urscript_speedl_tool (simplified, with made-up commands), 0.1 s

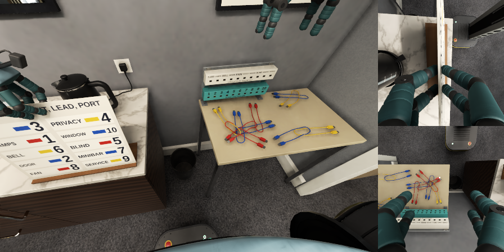R 218 103 365, 0 100 0, -99 0 -17, 93, tips 19 -54 131, 19 55 132, -19 55 132, -19 -55 132. L -409 269 271, 23 97 -9, 16 -13 -98, 0, tips 19 7 130, 19 -9 131, -19 -8 131, -19 8 130. Base. Camera 1450, 0 77 63, 100 0 0

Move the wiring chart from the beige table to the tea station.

right: speedl(in_tool([0.000, 0.000, 0.000, 0.00, 0.00, 0.00]), a=5)
right: rq_move(88)
right: set_thumb([0.000, 0.028, 0.008])
right: set_index([0.000, -0.043, 0.009])
right: set_middle([0.000, -0.043, 0.009])
right: set_ring([0.000, 0.043, 0.009])
left: speedl(in_tool([-0.004, -0.013, -0.005, 0.00, 0.00, 0.00]), a=5)
left: rq_move(224)
left: set_thumb([0.000, 0.059, 0.001])
left: set_index([0.000, -0.053, 0.003])
left: set_middle([0.000, -0.062, 0.003])
left: set_ring([0.000, 0.060, 0.002])
set_base([0.000, 0.000, 0.00])
